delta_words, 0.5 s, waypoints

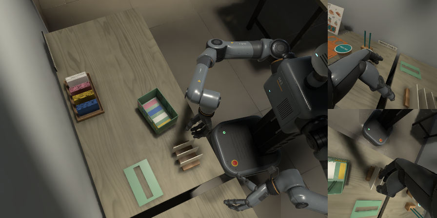R 189 1146 407, -63 72 -30, 76 65 -5, 20, tips 17 29 124, 25 65 125, 6 65 125, -14 66 121. L 346 1117 144, -64 67 38, 43 -9 90, 96, tips 17 13 122, 29 -106 124, 6 -107 125, -18 -107 121. Base. Camera 2158, 5 91 40, 100 -6 0

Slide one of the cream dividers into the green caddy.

R right 6 down 14 near 61 tipnear 16 cw 26 tipright 16 open 1t500500500i500500500m500500500r499500500 L right 0
